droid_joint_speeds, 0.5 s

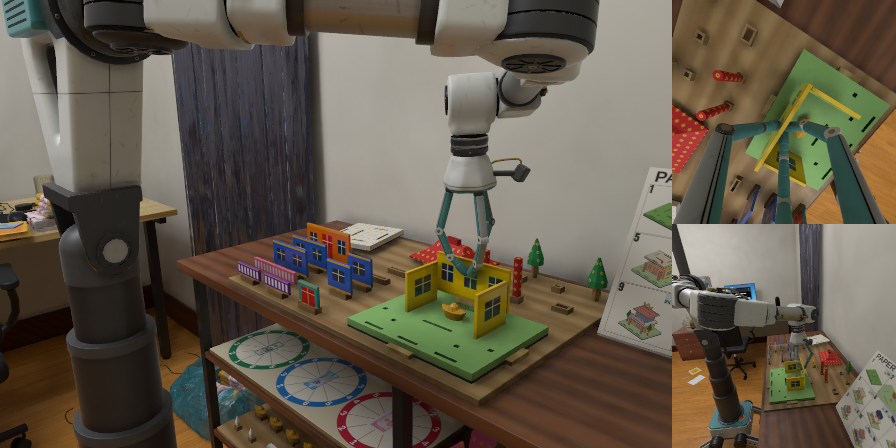R joints 83 53 -99 92 -97 74 40, 534 -248 104, 5 -1 -100, -100 -1 -5, 2, tips 0 -12 199, 4 3 200, -5 3 199. Torso joints 456. Base. Camera -210 -776 432, 62 74 -26, 76 -65 -4

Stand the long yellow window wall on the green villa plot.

[-0.03, 0.00, -0.01, -0.01, -0.02, -0.03, 0.00, 1.00, 0.000, 0.000, 0.000, 0.000, 0.000, 0.000, 0.000, 0.000, 0.000, 0.000, 0.000, 0.000, 0.000]
